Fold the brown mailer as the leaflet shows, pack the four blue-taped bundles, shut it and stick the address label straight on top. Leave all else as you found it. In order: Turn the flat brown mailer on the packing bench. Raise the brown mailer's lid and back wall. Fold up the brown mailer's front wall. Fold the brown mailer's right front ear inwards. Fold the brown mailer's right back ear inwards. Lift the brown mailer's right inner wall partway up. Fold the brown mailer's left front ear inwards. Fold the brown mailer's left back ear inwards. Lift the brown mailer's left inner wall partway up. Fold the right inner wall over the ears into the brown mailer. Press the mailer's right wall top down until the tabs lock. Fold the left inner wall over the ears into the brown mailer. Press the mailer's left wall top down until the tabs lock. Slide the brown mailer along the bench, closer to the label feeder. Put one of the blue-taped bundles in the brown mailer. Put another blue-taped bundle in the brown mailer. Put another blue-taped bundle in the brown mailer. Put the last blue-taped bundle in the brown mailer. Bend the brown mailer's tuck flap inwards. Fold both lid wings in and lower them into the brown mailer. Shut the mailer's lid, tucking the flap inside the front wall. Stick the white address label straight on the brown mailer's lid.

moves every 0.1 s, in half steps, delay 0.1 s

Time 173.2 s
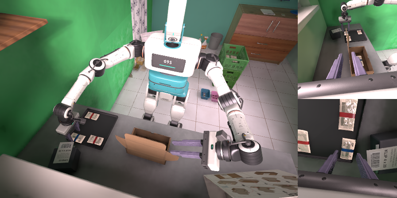C549 R391708357484599505473500404061e428632424 L526650315420553527528495596030e598636366

R496500492484500500460
R495502483466498501460
R495502483457498499460e428472591
R496502479453496498500
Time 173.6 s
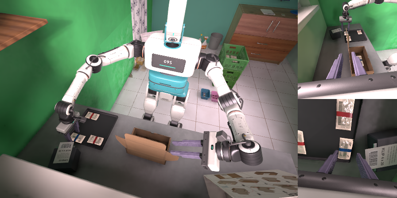C549 R390708354483598488474484405061e417628437 L526650315420553527528495596030e598636366

R497502475450496499500
R497502475449496500460
R499506479457496499475
R500518487473496499500
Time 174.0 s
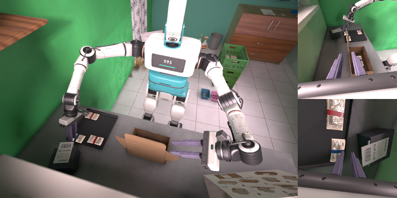C549 R389709350484587453476451416019e408630454 L526650315419553527528495596030e598636366

R501522493486498499500
R500522497494500501500
R500516500
hold
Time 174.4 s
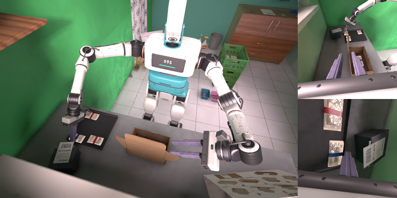C549 R389713348484582444477442422000e407632456 L526650315420553527528495596030e598636366

R501510506
R504508514
R507508523
R505508527
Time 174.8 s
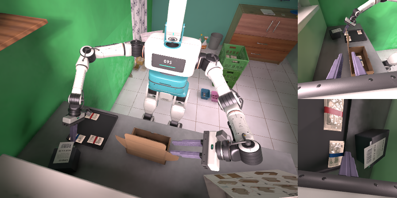C549 R390713349484581444478442422000e406632458 L526650315419553527528495596030e598636366

R504502524514500498500
R502490520536502500500
R504482518551504500540
R508484522555504498540
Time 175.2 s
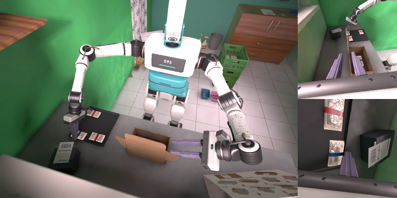C549 R391712354484590459477456413000e409629451 L526650315420553527528495596030e598636366

R509492527555504498540
R508496529556506501540
R509496525546504500540
R507498513523502500540
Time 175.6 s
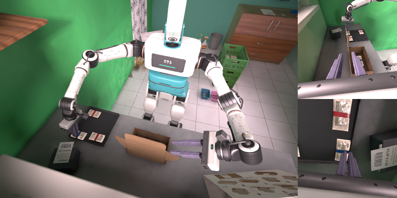C549 R393710360484599499473494404027e422629431 L526650315420553527528495596030e598636366

R499500504506500502523
hold
R500500500
hold
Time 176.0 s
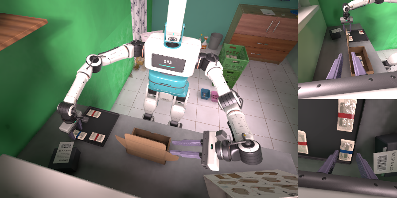C549 R393710361484599505473500404061e423630429 L526650315420553527528495596030e598636366

hold
hold
R490498503510474500460
R482498506520446503460
